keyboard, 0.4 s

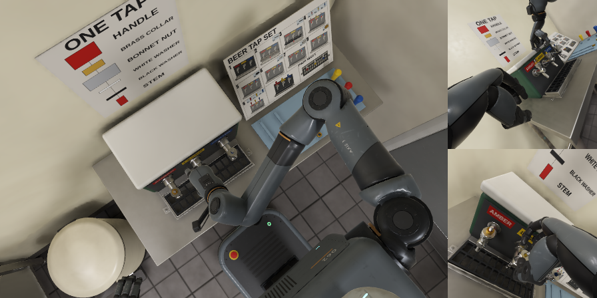R -70 1084 107, -3 100 3, -55 -4 83, 13, tips 17 26 107, 26 66 109, 6 44 74, -13 40 66. L -259 1130 -201, 6 84 53, -6 54 -84, 22, tips 17 -27 123, 25 -66 124, 6 -66 125, -14 -66 121. Base. Camera 2107, 0 98 19, 100 0 0

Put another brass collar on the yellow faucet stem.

R> d92 f12 w29 e2 x1
